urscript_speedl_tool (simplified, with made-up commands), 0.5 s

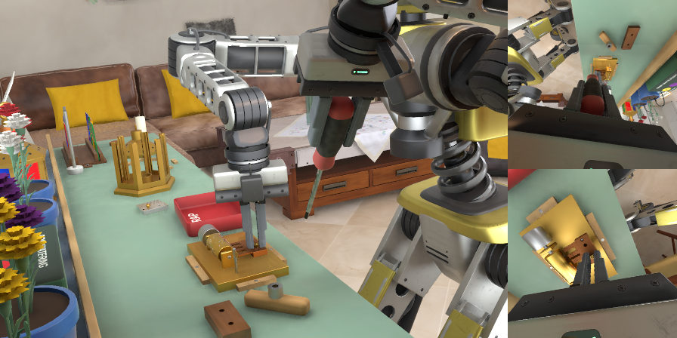R -27 351 845, 0 100 0, 100 0 7, 8. L 78 147 651, -20 85 49, -98 -13 -18, 29. Base. Camera 388, -2 27 96, 100 9 0

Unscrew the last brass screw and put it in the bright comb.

right: speedl(in_tool([0.000, 0.000, 0.000, 0.00, 0.00, 0.77]), a=5)
right: rq_move(227)
left: speedl(in_tool([0.000, 0.000, 0.000, 0.00, 0.00, 0.00]), a=5)
left: rq_move(211)
set_base([0.000, 0.000, 0.000])
